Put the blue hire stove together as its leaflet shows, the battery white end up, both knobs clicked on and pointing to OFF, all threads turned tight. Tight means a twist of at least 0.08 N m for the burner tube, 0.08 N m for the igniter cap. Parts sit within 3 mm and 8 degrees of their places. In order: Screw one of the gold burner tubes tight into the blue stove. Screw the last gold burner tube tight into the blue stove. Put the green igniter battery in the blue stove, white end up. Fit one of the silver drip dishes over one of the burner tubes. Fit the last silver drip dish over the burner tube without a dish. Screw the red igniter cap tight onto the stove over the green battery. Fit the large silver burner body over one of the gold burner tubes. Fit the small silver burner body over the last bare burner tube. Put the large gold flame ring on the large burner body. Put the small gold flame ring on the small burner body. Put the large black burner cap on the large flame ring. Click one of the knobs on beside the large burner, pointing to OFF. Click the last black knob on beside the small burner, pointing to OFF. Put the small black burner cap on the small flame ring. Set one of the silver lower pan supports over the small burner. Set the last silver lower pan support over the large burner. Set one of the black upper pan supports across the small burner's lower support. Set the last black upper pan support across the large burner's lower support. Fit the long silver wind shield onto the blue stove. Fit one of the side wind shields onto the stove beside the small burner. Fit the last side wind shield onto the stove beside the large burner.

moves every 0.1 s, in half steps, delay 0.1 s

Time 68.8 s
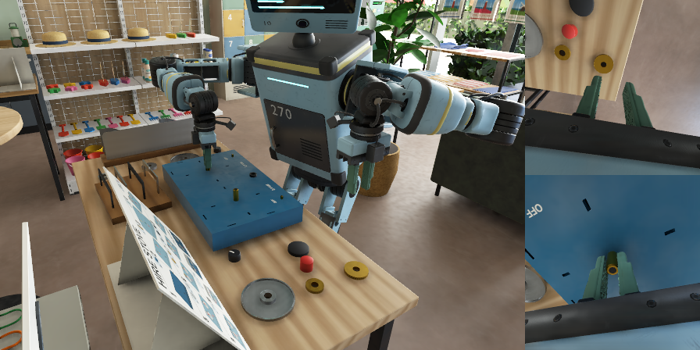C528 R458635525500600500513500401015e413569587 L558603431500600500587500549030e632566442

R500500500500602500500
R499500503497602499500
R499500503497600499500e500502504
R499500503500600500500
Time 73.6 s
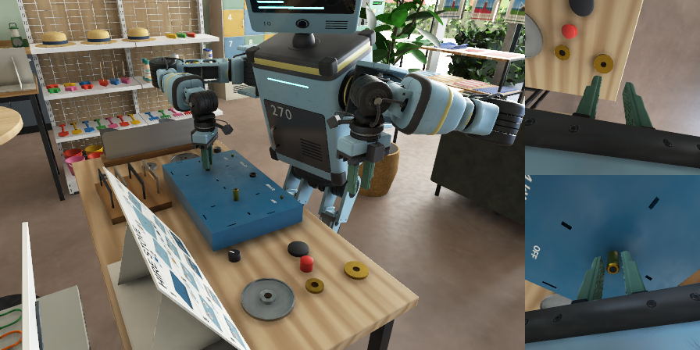C528 R458635525500600500499500400025e413569587 L558603431500600500587500549030e631566442

R500500500500400500500
R500500500500398500500e500494500
R500500500500398500500
R500500500500398500500
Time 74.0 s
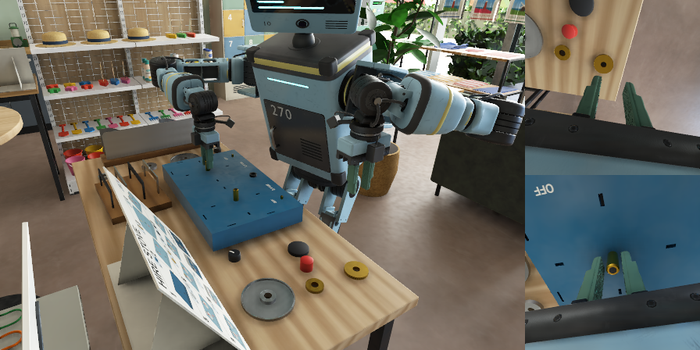C528 R458635525500600500569500428025e413568587 L558603431500600500587500549030e631566442

R500500500500406500500
R500500500498442501500e500492500
R500500500
R500500500500498500500
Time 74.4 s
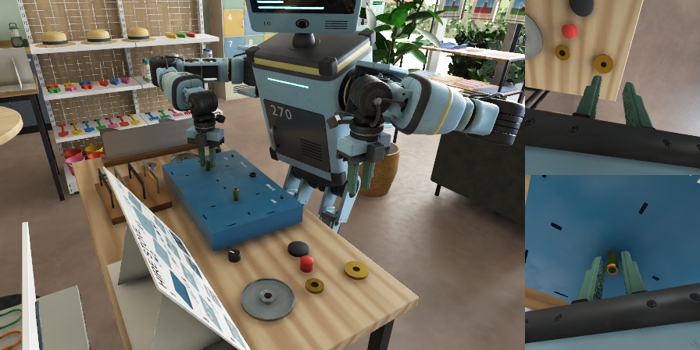C528 R458635525500600500597500475025e412568587 L558603431500600500587500549030e631566442

R500498500500500500475
hold
R500500500
hold
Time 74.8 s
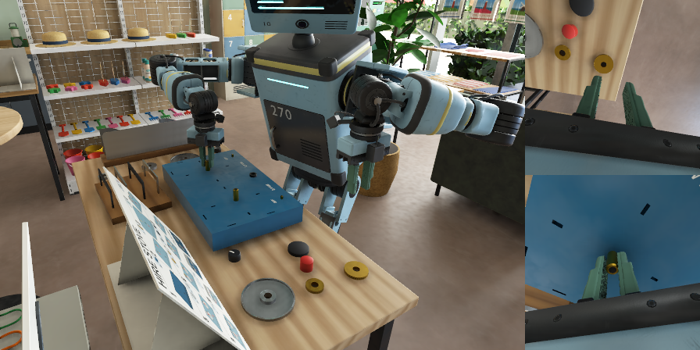C528 R458635525500600500597500475015e412567587 L558603431500600500587500549030e631566442

R500500500500508500500
R500500500500544500500
R500500500500582500500
R500500500500598500500
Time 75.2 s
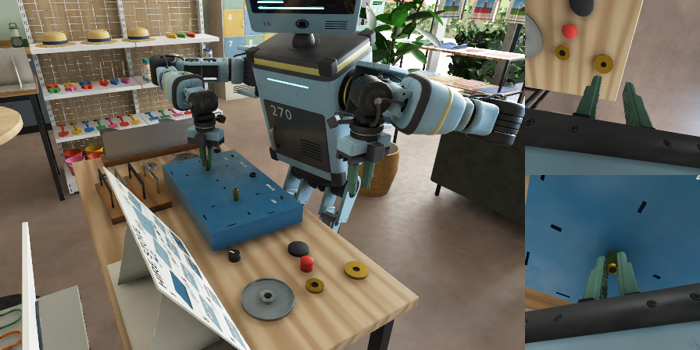C528 R458635525500600500588500453015e412568587 L558603431500600500587500549030e631566442

R500500500500600500500e500502500
R500500500499600498500
R500500500499602498500
R500500500499602498500e501502502
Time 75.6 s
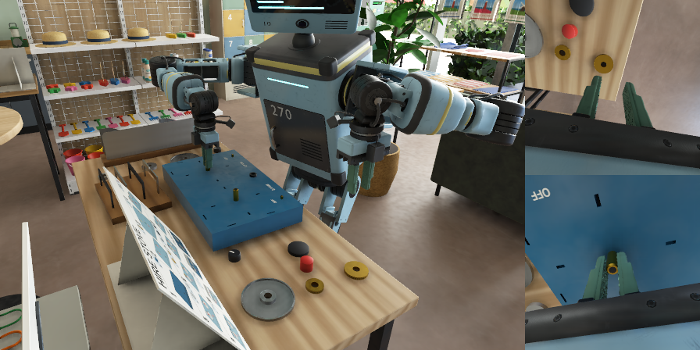C528 R458635525499600500532500405015e413569587 L558603431500600500587500549030e632566442

R500500500499602498500
R500500500499600498500
R499500503499602498500
R499500503499602498500e499500503
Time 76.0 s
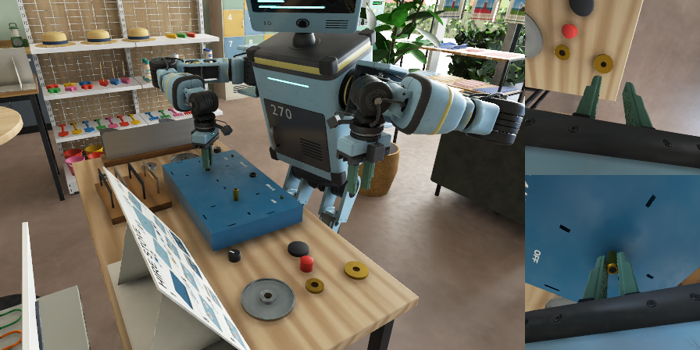C528 R458635525499600500456500410015e413571587 L558603431500600500587500549030e632565442

R499500503499602498500
R499500503498602501500
R501500502498600501500
R501500502499600498500e500502504
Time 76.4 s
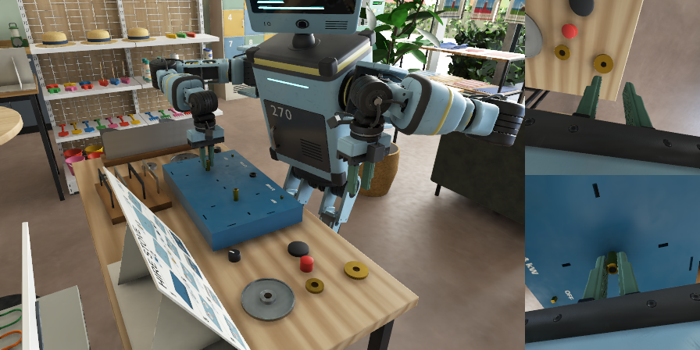C528 R458635525500600500406500467015e412571587 L558603430500600500587500549030e631566442

R501500502499602498500
R501500502500602500500
R501500502500600500500
R501500502500600500500e499500503
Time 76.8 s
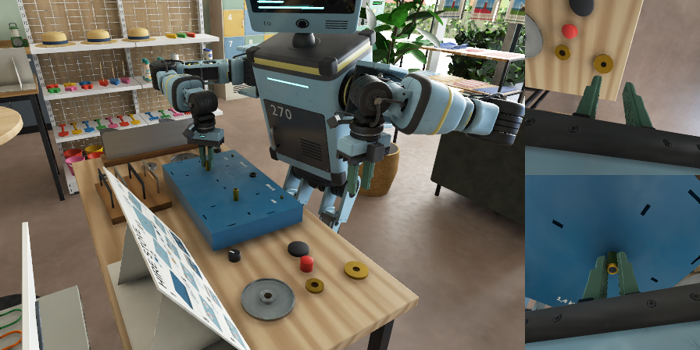C528 R458635525500600500410500543015e413573588 L558603431500600500587500549030e632566442

R501500502500602500500
R501500502500602500500
R501500502497602499500
R501500502497602499500e501502502
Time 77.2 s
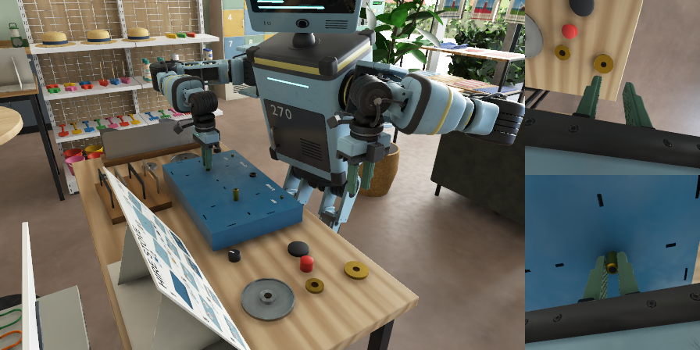C528 R457635525500600500465500594015e413574588 L558603431500600500587500549030e632566442

R501500502500602500500
R503500501500602500500
R503500501499594498500
R503500501499558498500
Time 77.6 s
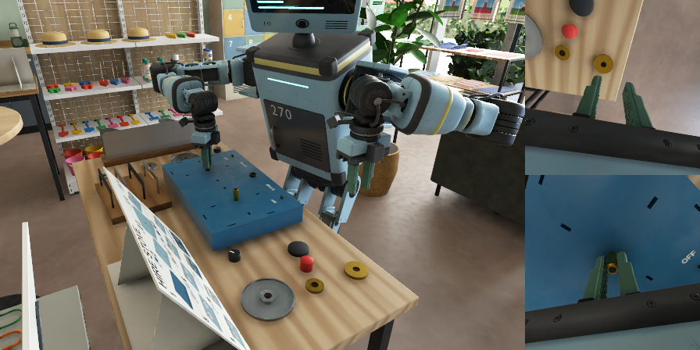C528 R457635525500600500540500592015e413575588 L558603431500600500587500549030e631566442

hold
R501500502500502500500
hold
R503500501500498500510
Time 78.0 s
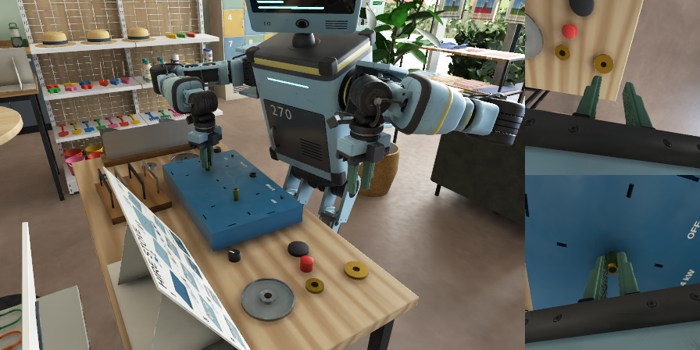C528 R457635525500600500555500583015e413575588 L558603431500600500587500549030e632566442

hold
hold
hold
R497500499500494500500e498492501
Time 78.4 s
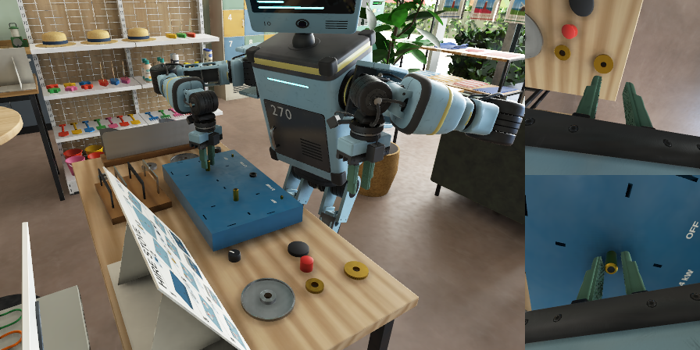C528 R458635525500600500555500584025e413575588 L558603431500600500587500549030e632566442

R497500499500458500500e498490501
R500498500500418500500
R502498499500402500500
R500500500500398500500e500492500
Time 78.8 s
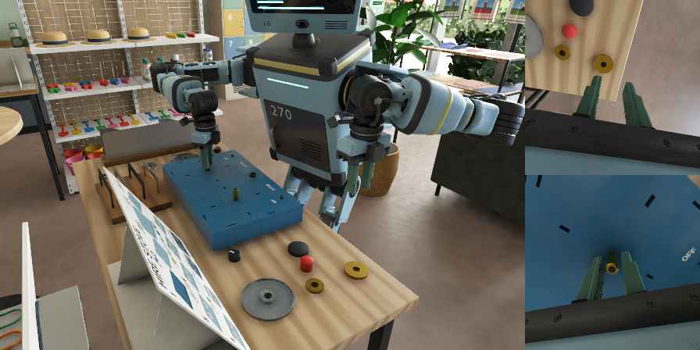C528 R458635525500600500507500600025e412574588 L558603431500600500587500549030e631566442

R500500500500398500500
R500500500500400500500
R500500500500400500500
R500500500501400502500e499490498
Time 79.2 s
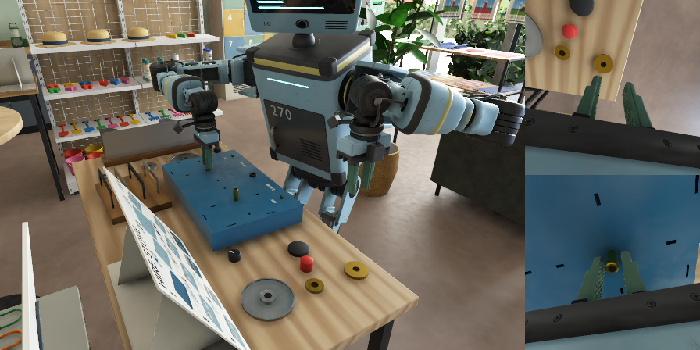C528 R458635525500600500435500576025e412573588 L558603431500600500587500549030e631566442

R500500500501398502500
R500500500500398500500
R500500500500400500500
R500500500500400500500e501490497
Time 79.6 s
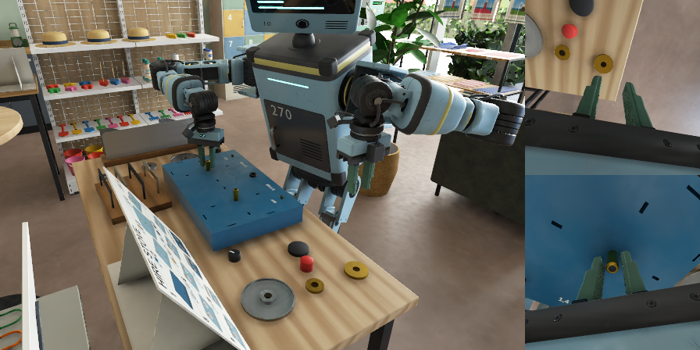C528 R458635525500600500400500510025e412572588 L558603431500600500587500549030e631566442

R500500500501398502500
R500500500501398502500
R500500500500398500500
R500500500500398500500e500492500
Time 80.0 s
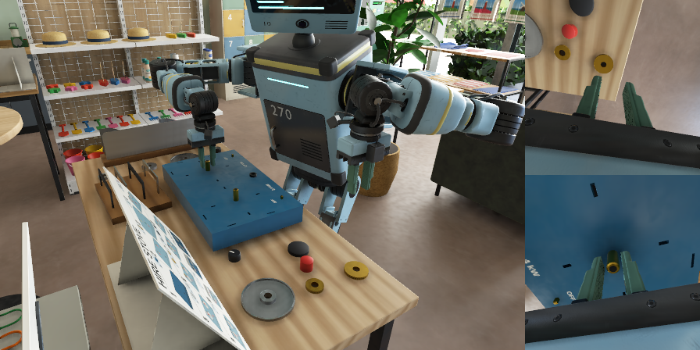C528 R458635525500600500423500436025e412571588 L558603431500600500587500549030e631566442

R500500500501400502500
R500500500501400502500
R500500500500400500500
R500500500500398500500e500492500
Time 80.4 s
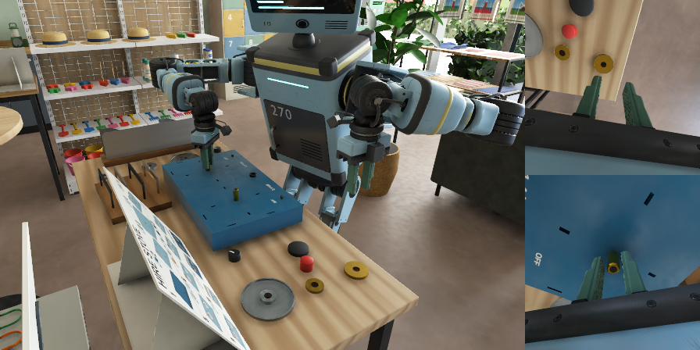C528 R458635525500600500489500401025e412570588 L558603431500600500587500549030e631566442

R500500500500398500500
R500500500500400500500
R500500500500400500500
R500500500501398502500e501492497
